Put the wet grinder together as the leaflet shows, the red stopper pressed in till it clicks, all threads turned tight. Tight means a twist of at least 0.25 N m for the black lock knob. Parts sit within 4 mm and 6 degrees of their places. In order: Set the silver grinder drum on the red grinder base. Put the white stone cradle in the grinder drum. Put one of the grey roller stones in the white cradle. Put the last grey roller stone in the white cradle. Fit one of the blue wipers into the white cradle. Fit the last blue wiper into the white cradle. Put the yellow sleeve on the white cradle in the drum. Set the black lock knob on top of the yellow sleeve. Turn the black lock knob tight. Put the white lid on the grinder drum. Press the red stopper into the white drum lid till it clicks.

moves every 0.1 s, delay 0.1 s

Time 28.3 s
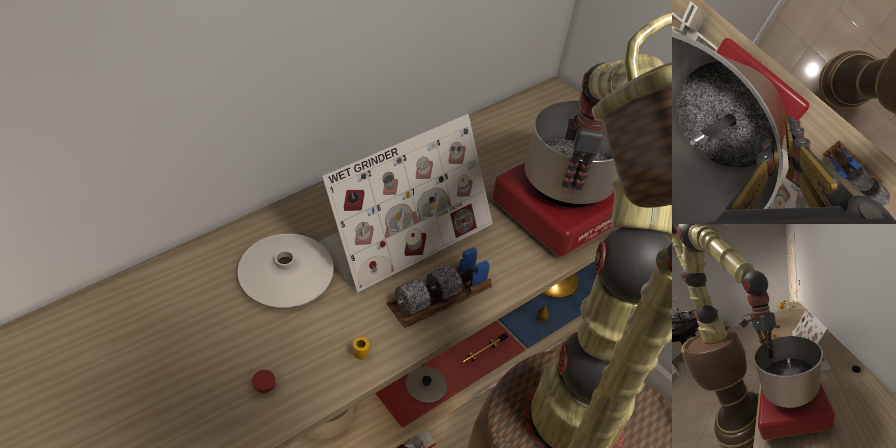C546 R639788552502600503473503404006e620668459

R500493501509500497500
R500495500
R500497499
R500497499
R501497500
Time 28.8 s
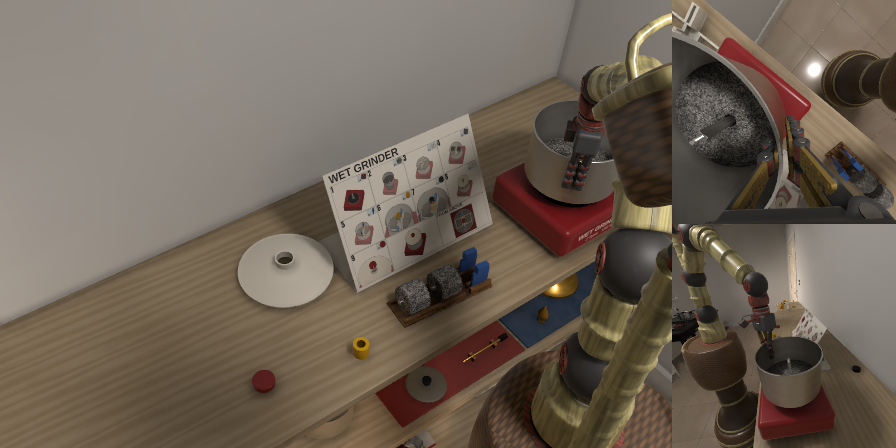C546 R638789553502600505473505404005e620668459

R501497500
R501498499
R500498498
R500497499
R500497499
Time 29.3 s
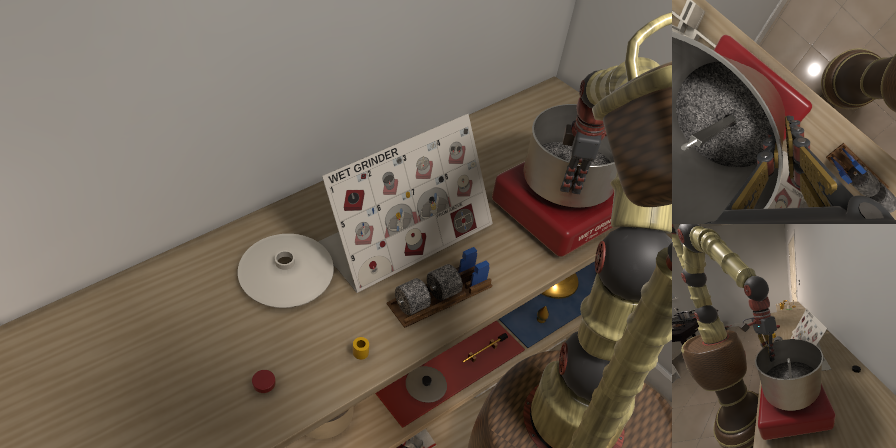C546 R638792553502600504473505404005e620669460

R501497500508500498500
R501498499
R501497499
R501497499
R500497499
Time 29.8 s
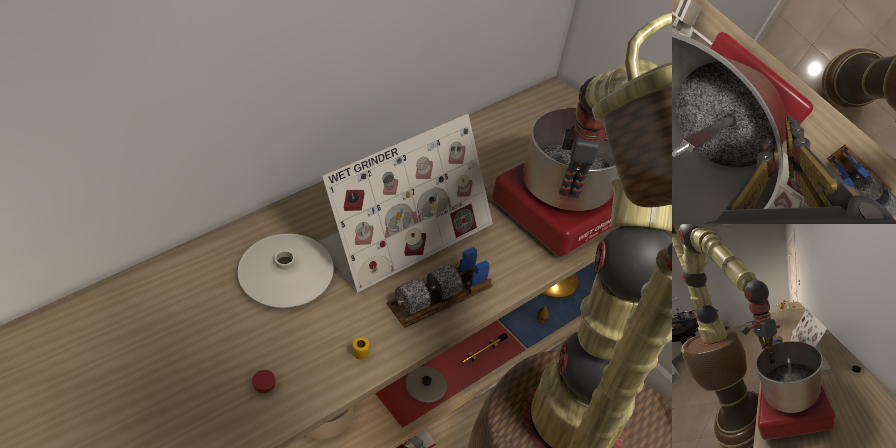C546 R639795553502600505473505404005e621669462

R500497500
R500497499
R501496499
hold
R501496500
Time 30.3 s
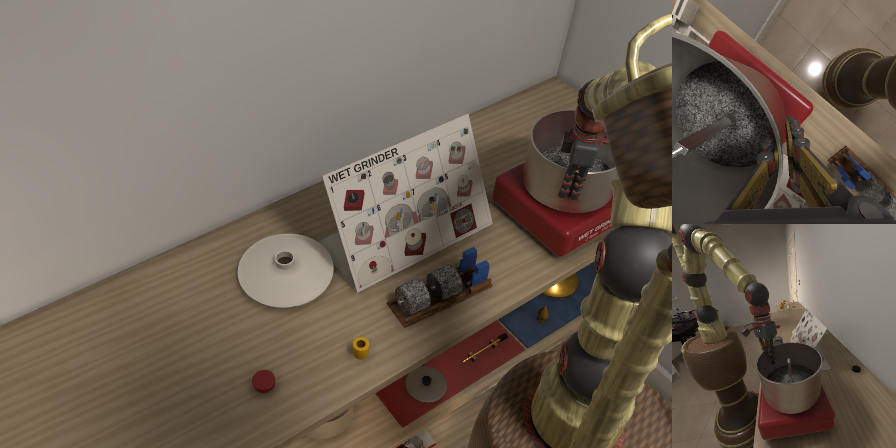C546 R638797553502600505473506404005e621670462

hold
R501502501500500500518
hold
R501503500
hold
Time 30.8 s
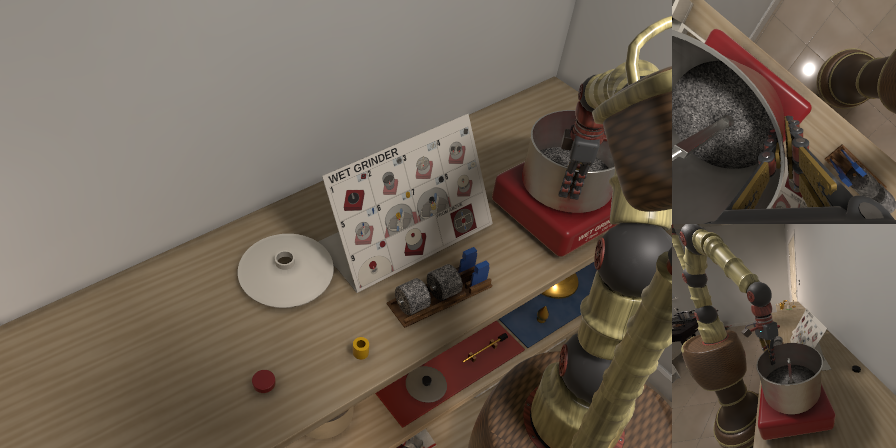C546 R639797553501600501473501404003e622672465

R500504497
hold
hold
hold
hold
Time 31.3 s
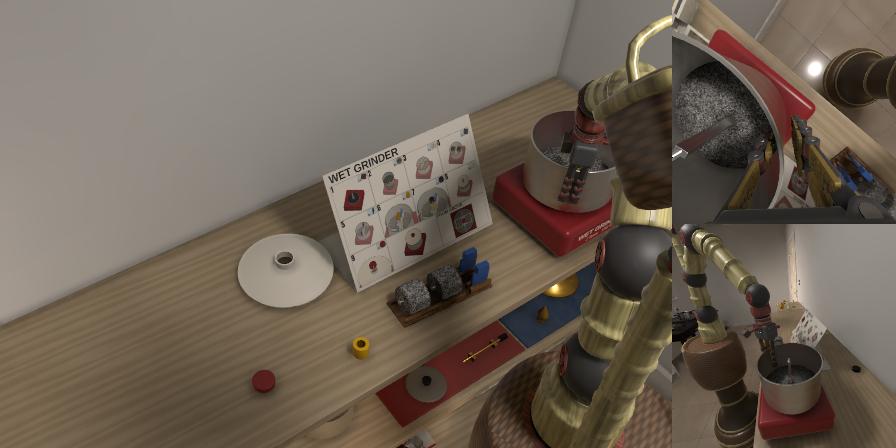C546 R639798554502600505473505404024e621671464

hold
hold
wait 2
R500499497
hold
hold
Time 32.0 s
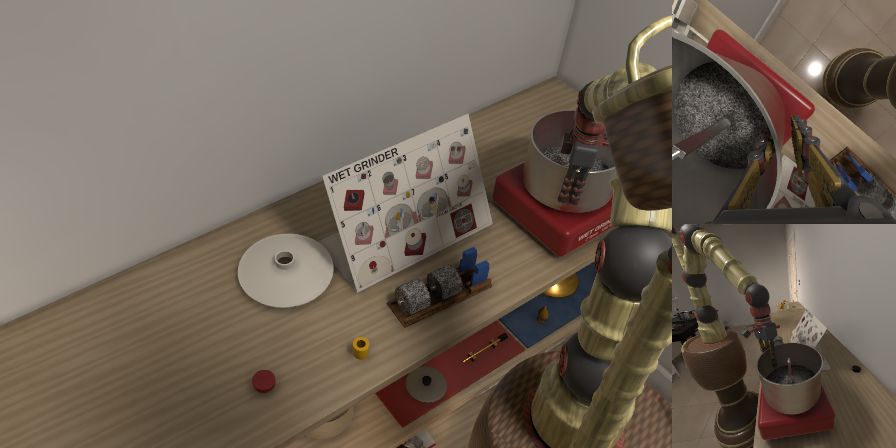C546 R639798553502600505473505404024e621671464

hold
R500492499
R500484499
R500473499
R500464498
R500452498
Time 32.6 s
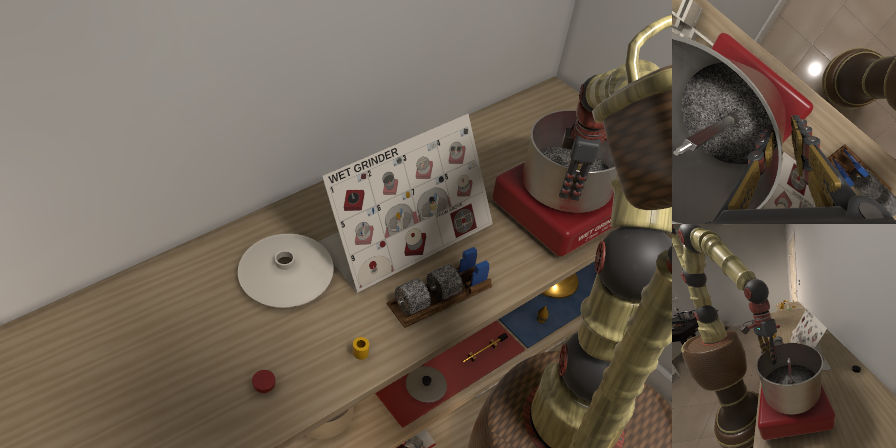C546 R639793553502600505473505404024e621669461

R501446500499499500500
R506447504499496500500
R512454510499493500521
R520466518499488500500
R526479526498482499500
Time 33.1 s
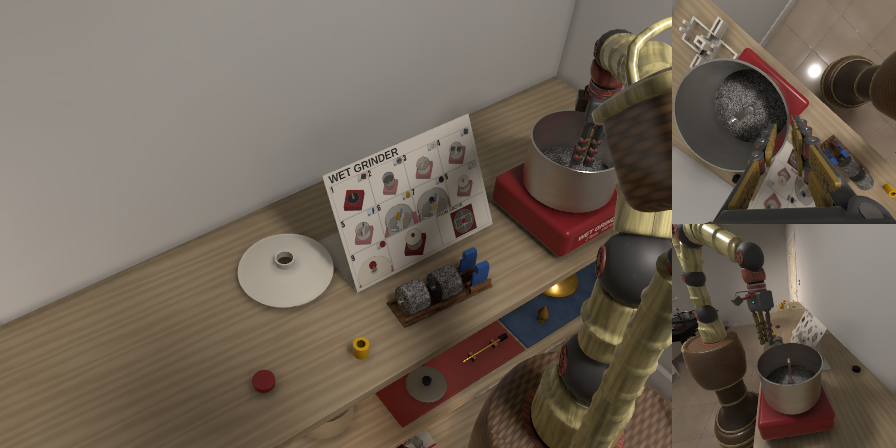C546 R641767555502600505479505402024e620663455

R534493534498476499500
R540502539498472500500
R542508540498471500500
R541509538498472500500
R534508531499475500500
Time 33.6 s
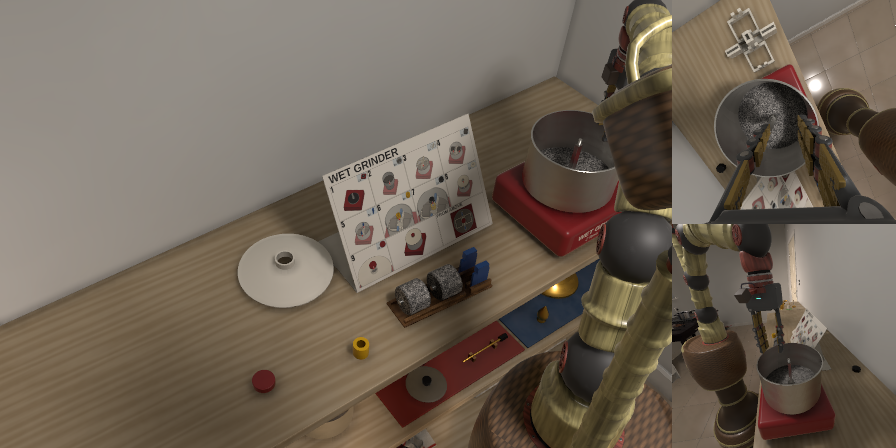C546 R659764574500600501522501402045e630674474

R526506524500480500500
R518503516501486499500
R511502509501491499500
R505500504
R502499500
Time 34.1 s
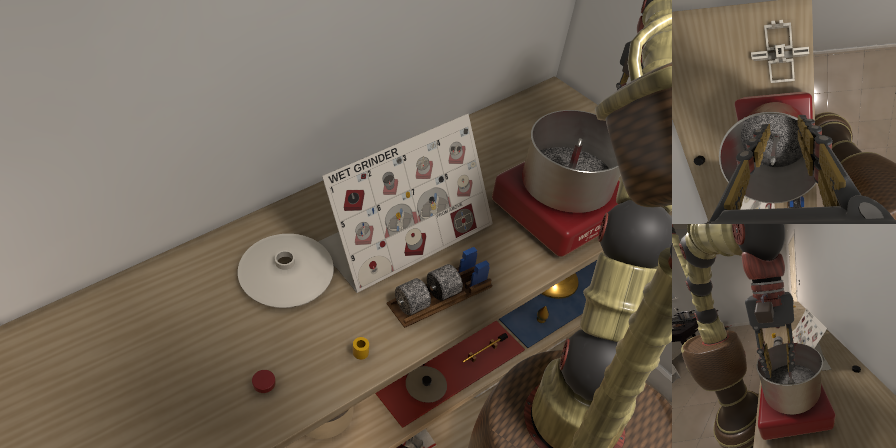C546 R672767586500600499552499415045e638687487

hold
hold
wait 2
R499499498 B500499500
R498498497 B500498500
R497498496 B499497500
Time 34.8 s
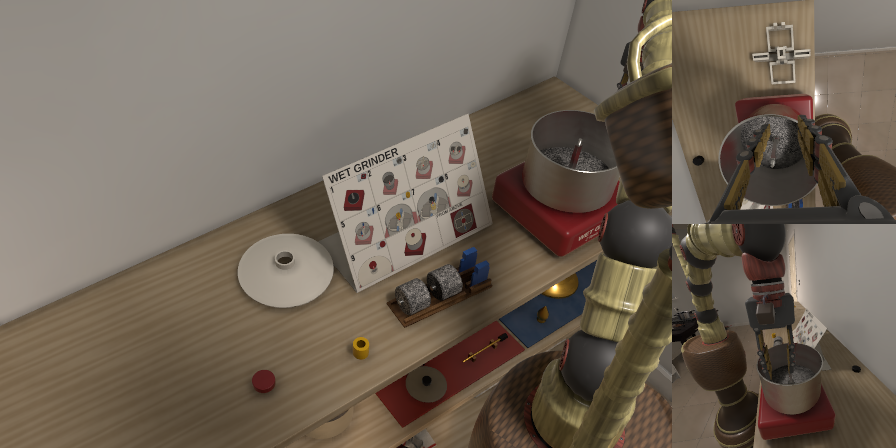C546 R673767587500600500553500415045e638687488

R497498495 B499496500
R497498495 B499495500
R496497495 B499495500
R495498494 B499494500
R494498493 B499493500
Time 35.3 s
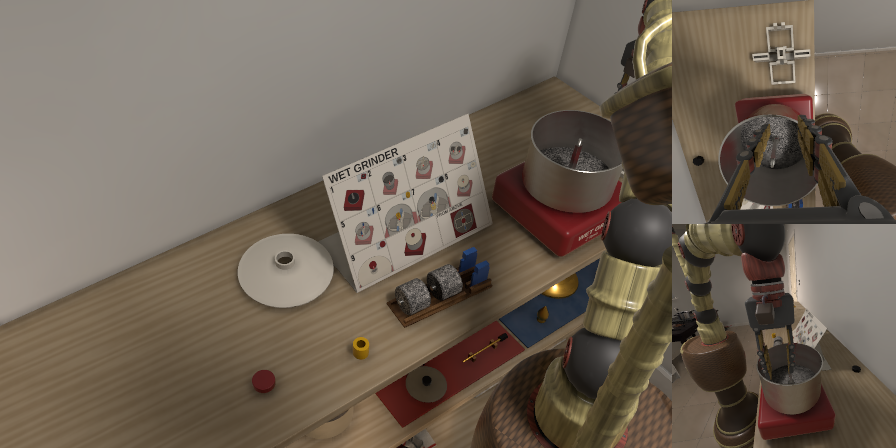C546 R673767587500600500553500415045e639686488

R494498493 B499492500
R493498493 B499491500
R493498492 B499491500
R492498492 B499490500
R491498491 B498489500
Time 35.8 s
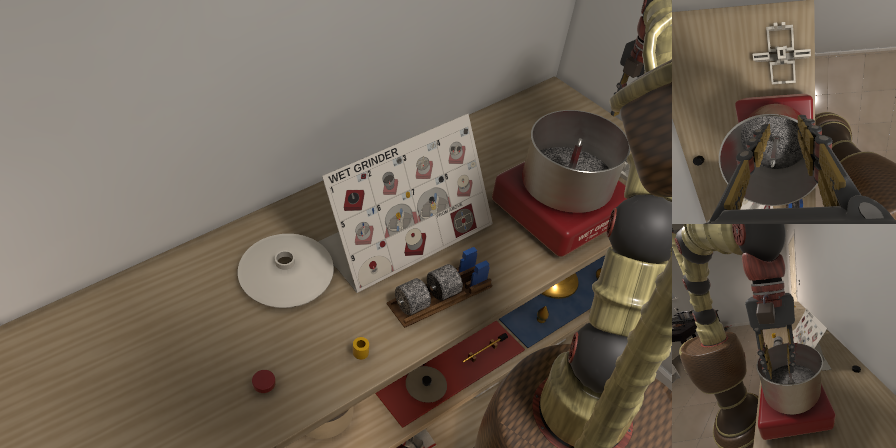C546 R672767587500600500553500415045e640683488

R491497491 B498488500
R492498490 B498488500
R491498490 B498488500
R489499489 B498487500
R488497489 B498486500
